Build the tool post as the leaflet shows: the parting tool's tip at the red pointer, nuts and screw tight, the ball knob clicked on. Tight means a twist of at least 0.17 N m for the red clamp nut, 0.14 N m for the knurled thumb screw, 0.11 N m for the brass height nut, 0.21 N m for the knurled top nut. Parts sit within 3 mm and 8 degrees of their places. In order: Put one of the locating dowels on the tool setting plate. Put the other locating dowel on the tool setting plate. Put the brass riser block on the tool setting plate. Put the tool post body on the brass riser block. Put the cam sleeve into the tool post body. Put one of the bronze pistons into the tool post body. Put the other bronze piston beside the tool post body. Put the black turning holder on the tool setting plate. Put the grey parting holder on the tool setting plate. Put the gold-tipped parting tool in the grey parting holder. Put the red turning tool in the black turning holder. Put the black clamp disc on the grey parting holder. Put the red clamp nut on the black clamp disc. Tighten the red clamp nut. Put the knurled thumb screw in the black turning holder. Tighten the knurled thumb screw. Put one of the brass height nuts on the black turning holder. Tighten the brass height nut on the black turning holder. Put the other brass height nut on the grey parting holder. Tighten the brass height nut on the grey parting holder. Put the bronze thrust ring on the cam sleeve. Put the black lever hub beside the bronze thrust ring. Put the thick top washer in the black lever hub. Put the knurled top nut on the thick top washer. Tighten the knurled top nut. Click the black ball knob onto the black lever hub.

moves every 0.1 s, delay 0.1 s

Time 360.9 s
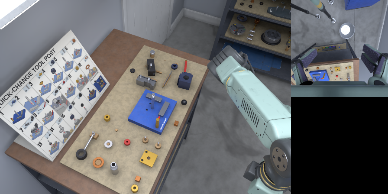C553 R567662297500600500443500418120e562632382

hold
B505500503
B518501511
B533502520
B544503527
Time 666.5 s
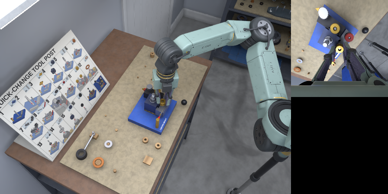C553 R518693396500600500600500500021e600643432

R500500500500554500500
R500500500500545500500e505487495
R500500500500532500510
R500500500500516500506
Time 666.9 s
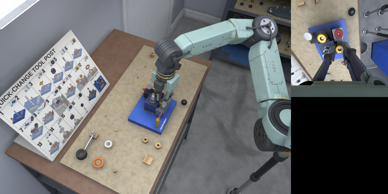C553 R518693396500600500574500433021e601640431

R500500500500506500500
hold
hold
hold
R500500500500476500500
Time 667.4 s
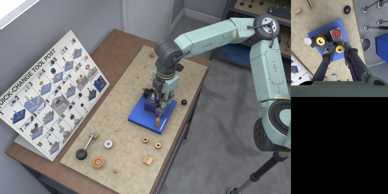C553 R518693396500600500567500426027e602638430

R500500500500452500500
R499500500500445500500
R499500500500444500500e490526509
R500500500500443500500
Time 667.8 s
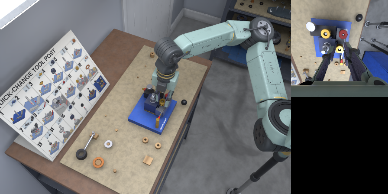C553 R518693396500600500596500473027e600645433

R500501500500444500500e494512503
R500500499500445500500e497505501
R500500499500444500500e500497499
R500500500500443500500
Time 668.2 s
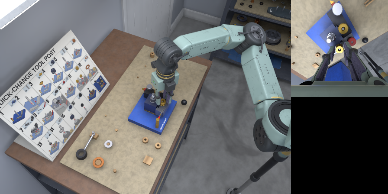C553 R518693396500600500584500555027e597652435

R501500500500445500500e501497499
R500501500500456500500
R500499500500468500487
R500500500500482500500
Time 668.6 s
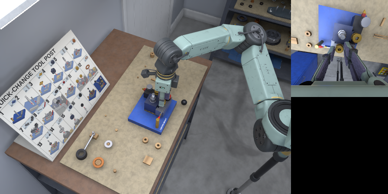C553 R518693396500600500521500598027e597651435

hold
hold
hold
hold
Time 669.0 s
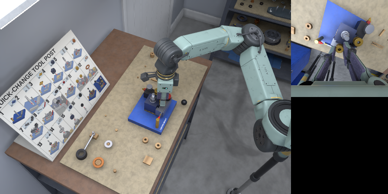C553 R518693396500600500505500600022e596653435

hold
R500500500500500500490
R500500500500504500500
R500500500500524500500
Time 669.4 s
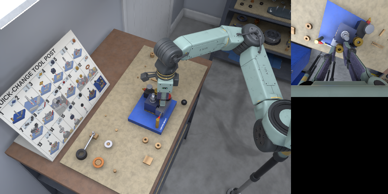C553 R518693396500600500505500600021e596653435

R500500500500545500500
R500500500500554500500
R500500500500556500500
R500500500500557500500e504489496
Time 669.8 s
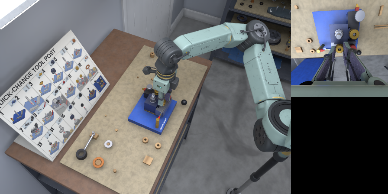C553 R518693396500600500557500582021e599646433

R500500500500557500500e499502501
R500500500500556500500e500500500
R500500500500556500500e501498499
R500500500500557500500e502497499
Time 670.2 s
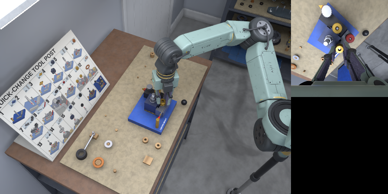C553 R518693396500600500599500511021e600643432

R500500500500555500500
R500500500500545500500e504486494
R499500500500531500510e499502501
R499500500500517500506
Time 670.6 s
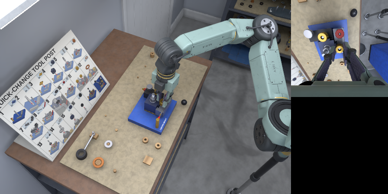C553 R518693396500600500578500438021e601639431

hold
R500500500500501500500
R500500500500496500500e499506502
R500500501500476500500e495514505
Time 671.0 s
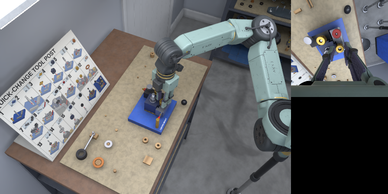C553 R518693396500600500568500426027e601641431

R500500500500455500500
R500500499500445500500
R500501500500444500500
R500500500500443500500e494512503
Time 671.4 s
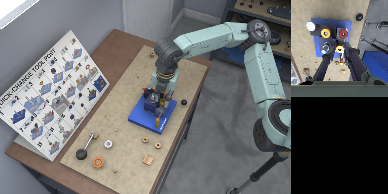C553 R518693396500600499596500473027e598648434

R500500500500443500500e496506501
R501500500501443500500e500497499
R500500500500445500500
R500500500500445500500e500499500
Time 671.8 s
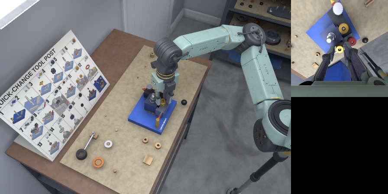C553 R518693396500600500583500556027e597651435

R500501500500447500500
R501499500500456500500e501497499
R500500500500468500487e504492498
R500500500500483500500
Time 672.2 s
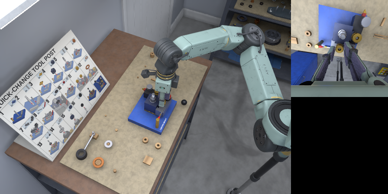C553 R518693396501600500521500598027e597652435

hold
hold
R500500500500500500500
hold
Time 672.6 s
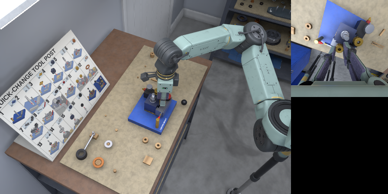C553 R518693396501600500506500600022e597650435

R500500500500504500490
R500500500500524500500
R500500500500544500500
R500500500500553500500
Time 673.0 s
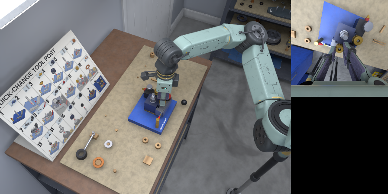C553 R518693396501600500521500598021e598649434

R500500500500556500500e504489496
R499500500500556500500e501497499
R499500500500556500500e500500500
R500500500500556500500e500501500
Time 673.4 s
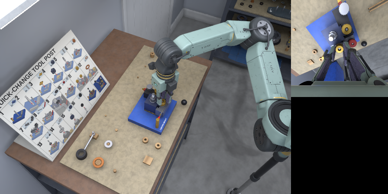C553 R518693396501600500587500550021e600643432

R500500501500556500500e501500500
R500500501500555500500e501498499
R499500500500555500500e501497499
R499500500500544500500
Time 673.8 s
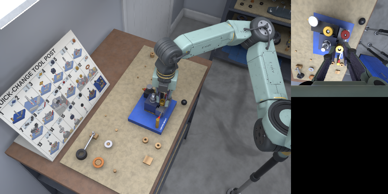C553 R518693396500600499595500468021e600643432

R500500501500531500510e503490496
R500500501500517500506
hold
R500500500500501500500
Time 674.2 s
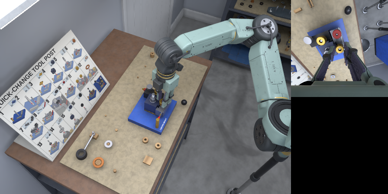C553 R518693396500600499568499426027e601640431

hold
hold
R500500500500476500500
R500500499500452500500
